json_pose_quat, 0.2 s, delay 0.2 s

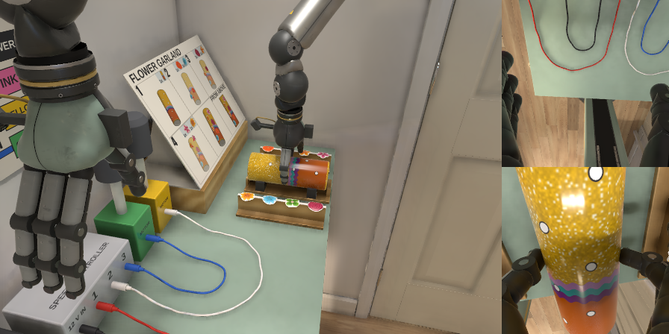R 418 -399 71, 0 -15 -99, 1 -99 15, 68, tips 0 -48 145, 23 81 144, 0 38 138, -23 81 144. L 537 159 307, 0 0 -100, 0 -100 0, 126, tips 0 76 145, 23 -74 147, 0 -74 147, -23 -74 147. Base. Camera 310 404 556, 21 -83 -52, -97 -25 0
{"right": {"position": [0.418, -0.399, 0.071], "rotation": [0.076, 0.997, 0.007, -0.001], "gripper": 0.068, "thumb": [0.000, -0.048, 0.145], "index": [0.023, 0.081, 0.144], "middle": [0.000, 0.038, 0.138], "ring": [-0.023, 0.081, 0.144]}, "left": {"position": [0.537, 0.159, 0.307], "rotation": [0.000, -1.000, 0.000, 0.001], "gripper": 0.126, "thumb": [0.000, 0.076, 0.145], "index": [0.023, -0.074, 0.147], "middle": [0.000, -0.074, 0.147], "ring": [-0.023, -0.074, 0.147]}, "base": [0.000, 0.000, 0.000]}

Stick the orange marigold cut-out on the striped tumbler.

{"right": {"position": [0.417, -0.399, 0.069], "gripper": 0.070, "thumb": [0.000, -0.049, 0.145], "middle": [0.000, 0.039, 0.141]}, "left": {"position": [0.537, 0.159, 0.308]}}
